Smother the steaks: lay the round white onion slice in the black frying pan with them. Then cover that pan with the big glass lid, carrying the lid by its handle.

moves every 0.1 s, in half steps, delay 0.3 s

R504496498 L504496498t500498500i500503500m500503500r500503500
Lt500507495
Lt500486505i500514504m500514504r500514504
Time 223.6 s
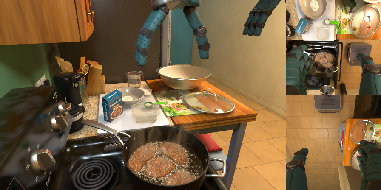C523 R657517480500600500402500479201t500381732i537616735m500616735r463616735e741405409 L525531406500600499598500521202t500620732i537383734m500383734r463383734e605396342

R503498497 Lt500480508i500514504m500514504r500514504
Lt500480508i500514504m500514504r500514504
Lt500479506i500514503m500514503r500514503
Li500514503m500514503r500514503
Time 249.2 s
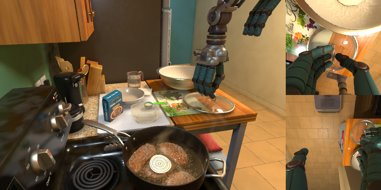C523 R657517480501600500402500479201t500381732i537616735m500616735r463616735e740405409 L582588460500600500585500553012t500522731i537484735m500482734r463483735e619420390

Lt500501500m500505500r500499500
Lt500492497i500506498m500503498r500505499
Lt500484494i500510497m500507496r500509497
Lt500478491i500512496m500511495r500512496
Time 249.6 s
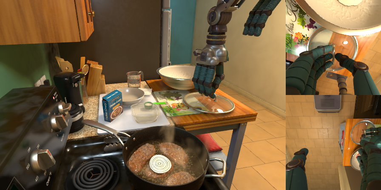C523 R657517480501600500402500479201t500381732i537616735m500616735r463616735e740405409 L582588460500600500585500553008t500521732i537484735m500485735r463484734e619420390

Lr500511496
Li500512496
hold
hold
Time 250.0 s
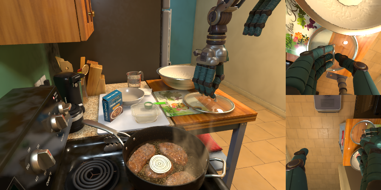C523 R657517480501600499402500479201t500381732i537616735m500616735r463616735e740405409 L582588460500600500585500553005t500519731i537486734m500486734r463486734e619420390

hold
L507482491
L510468478
L515452463
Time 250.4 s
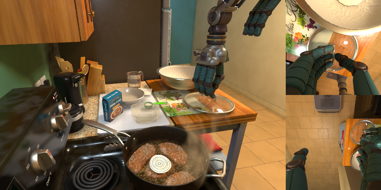C523 R657517480501600500402500479201t500381732i537616735m500616735r463616735e741405409 L582588460500600500585500553005t500519731i537486735m500486734r463486734e619420390

L517442454
L511422454
L503410460
L492400466
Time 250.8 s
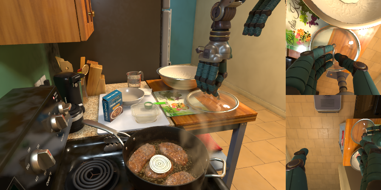C523 R657517480501600499402500479201t500381732i537616735m500616735r463616735e741405409 L584583455500600500585500553005t500518731i537487735m500486735r463486734e620415386

L483400464497498499500
L466412451497496499500
L452432433497494499500
L439462417497490499500e471486451
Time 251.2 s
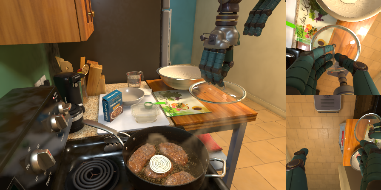C523 R657517480501600499402500479201t500381732i537616735m500616735r463616735e740405409 L584566447499600501585500553005t500518731i537487735m500485735r463486734e623403374

L433484409497488499500t500481491i500513494r500512495
L432496405497488499500
L433496407497488499500
L433494409498488501500
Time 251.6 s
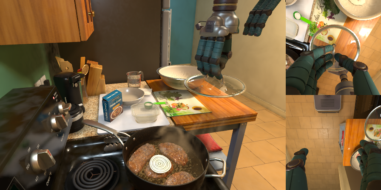C523 R657517480501600499402500479201t500381732i537616735m500616735r463616735e740405409 L573555433499600501582500557005t500518731i537487735m500485735r463486734e621395361

L433496407498488501500
L433496407498488501500
L435496406498488501500
L433496407498488501500
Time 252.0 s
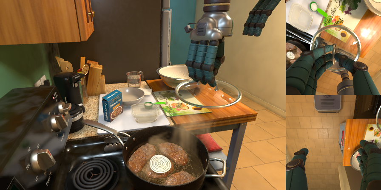C523 R657517480501600499402500479201t500381732i537616735m500616735r463616735e741405409 L559556414500600501577500564004t500518731i537487735m500485735r463485734e615393351

L433496407498488501500
L433496407498488501500
L433494409499488503500
L433496407499488503500
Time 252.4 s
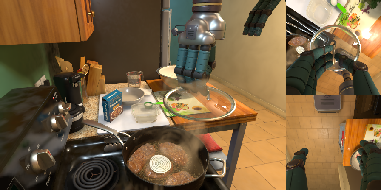C523 R657517480501600499402500479201t500381732i537616735m500616735r463616735e741405409 L545557395500600500571500570004t500518731i537487735m500485735r463485734e611393344

L433496409499490503500
L438502409499492503500
L442506414499492503500
L446510418
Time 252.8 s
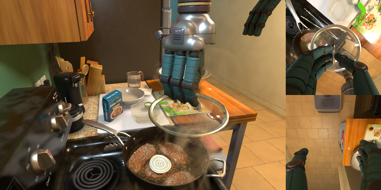C523 R657517480500600500402500479201t500381732i537616735m500616735r463616735e741405409 L531558376500600500565500576004t500518731i537487735m500485735r463485734e606394338

L451512425
L465512437
L476508454t500482492
L489500474
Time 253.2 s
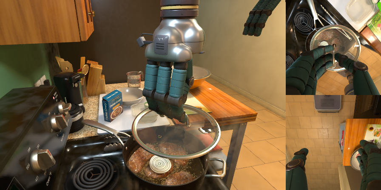C523 R657517480500600500402500479201t500381732i537616735m500616735r463616735e741405409 L519561359500600500562500578004t500518731i537487735m500485735r463485734e600398334

hold
hold
hold
hold
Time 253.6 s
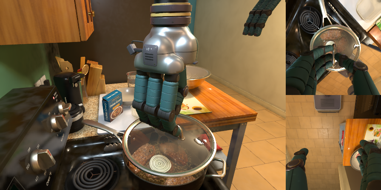C523 R657517480501600500402500479201t500381732i537616735m500616735r463616735e741405409 L514563351500600500562500578005t500518731i537487735m500485735r463485734e596400332

hold
hold
L504492500502500499500
hold
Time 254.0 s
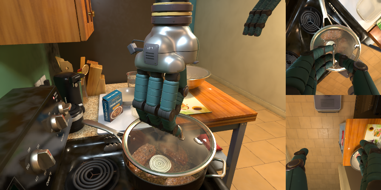C523 R657517480501600499402500479201t500381732i537616735m500616735r463616735e741405409 L514563351499600499562501579005t500518731i537487735m500485735r463485734e596400332

hold
hold
hold
hold
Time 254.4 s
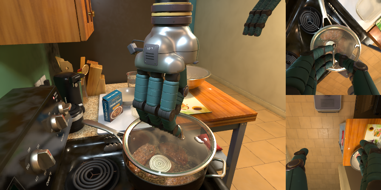C523 R657517480501600500402500479201t500381732i537616735m500616735r463616735e741405409 L514563351500600500562500579005t500518731i537487735m500485735r463485734e596400332

hold
hold
L504494498
L501508497496500502500
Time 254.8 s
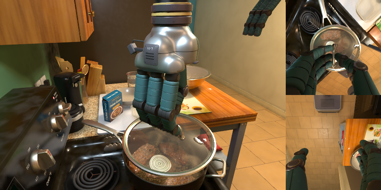C523 R657517480501600499402500479201t500381732i537616735m500616735r463616735e741405409 L514563351500600500562500579005t500518731i537487735m500485735r463485734e596400332

L501522497495500504500
L499528498493500505500
L501524497495500504500
L501516497i500514494m500510496r500513495
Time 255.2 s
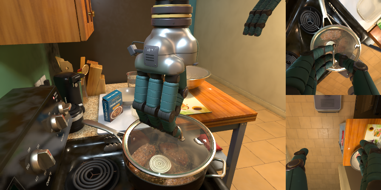C523 R657517480501600500402500479201t500381732i537616735m500616735r463616735e741405409 L514565351499600499562502579005t500518731i537487735m500485735r463485734e596401333

L503510497499500503500
L503506497
L504506498
hold
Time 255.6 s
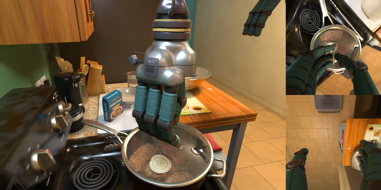C523 R657517480501600500402500479201t500381732i537616735m500616735r463616735e741405409 L513571351497600496562505578005t500518731i537487735m500485735r463486735e594404337

L504498498
hold
hold
hold
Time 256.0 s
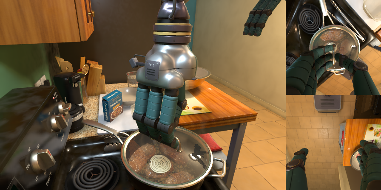C523 R657517480500600500402500479201t500381732i537616735m500616735r463616735e741405409 L513573351496600495562506578005t500518731i537487735m500486735r463486734e593405338

hold
hold
hold
hold
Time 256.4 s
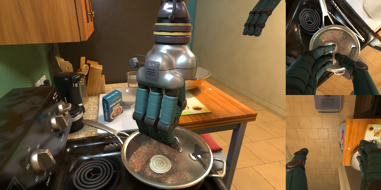C523 R657517480501600499402500479201t500381732i537616735m500616735r463616735e741405409 L513573351496600495562506578005t500518731i537487735m500486735r463486734e593405338

hold
hold
hold
hold
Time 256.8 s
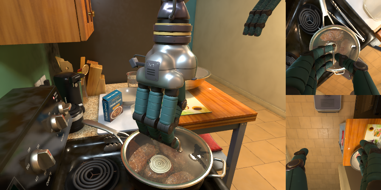C523 R657517480501600500402500479201t500381732i537616735m500616735r463616735e741405409 L513573351496600495562506578005t500518731i537487735m500486735r463486734e593405338

hold
Lt500484493i500514493m500509496r500512495
L502500499t500492497i500507497m500504498r500506498
Lt500501500i500500501m500499500r500500501
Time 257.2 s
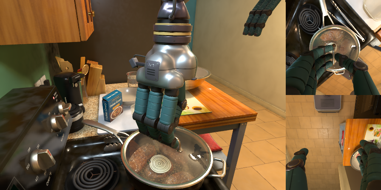C523 R657517480501600500402500479201t500381732i537616735m500616735r463616735e741405409 L513573351496600495562506578005t500518731i537487735m500486735r463486734e593405338

L504498498i500499500r500499500
Lt500501500i500498500m500498500r500498500
Lt500502500i500498500m500498500r500498500
Lt500503500i500497500m500497500r500497500
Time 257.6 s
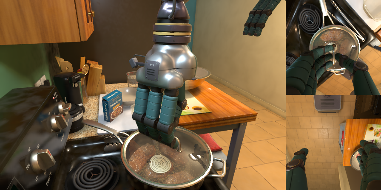C523 R657517480501600500402500479201t500381732i537616735m500616735r463616735e741405409 L513573351496600495562506578007t500520731i537486735m500485735r463485735e593405338

Lt500510500i500488500m500491500r500491500
Lt500507500i500490499
Lt500504500
Li500498500
